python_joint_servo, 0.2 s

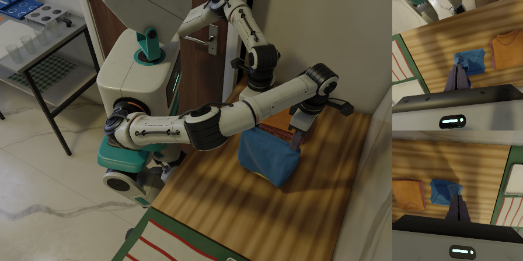R joints 123 20 -114 61 -57 96 62, 552 -165 257, 0 0 -100, -42 -91 0, 2. L joints 129 -9 -106 64 134 -90 42, 415 -100 255, 0 0 -100, 44 90 0, 4. Torso joints 292. Base. Camera 364 -786 1013, -12 63 -77, 98 18 -1
right.servo_j([2.152, 0.345, -1.983, 1.064, -1.002, 1.679, 1.074])
right.gripper.move(0.002)
left.servo_j([2.254, -0.164, -1.847, 1.122, 2.339, -1.563, 0.728])
left.gripper.move(0.004)
torso.move(0.292)
base.move(0.000, 0.000, 0.000)

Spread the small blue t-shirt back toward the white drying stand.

right.servo_j([2.150, 0.349, -1.984, 1.069, -1.005, 1.674, 1.075])
left.servo_j([2.252, -0.167, -1.847, 1.122, 2.339, -1.562, 0.730])
left.gripper.move(0.005)
